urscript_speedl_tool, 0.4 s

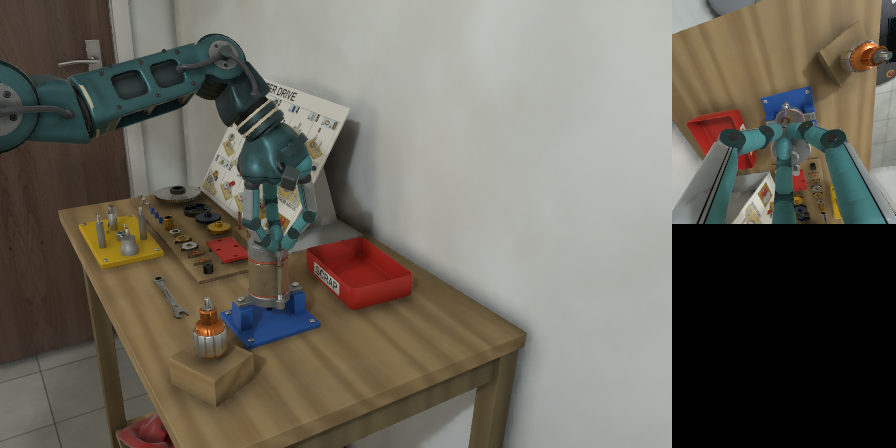R -72 341 751, 4 100 3, -98 3 22, 5, tips 0 -11 152, 10 6 152, -9 5 151. Base. Camera 494, 1 39 92, 100 -2 0

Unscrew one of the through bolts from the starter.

speedl(in_tool([0.000, 0.002, -0.008, -0.01, 0.00, -1.44]), a=5)
rq_move(255)
set_thumb([0.000, -0.015, 0.006])
set_index([0.021, 0.009, 0.011])
set_middle([-0.017, 0.008, 0.010])
set_base([0.000, 0.000, 0.000])
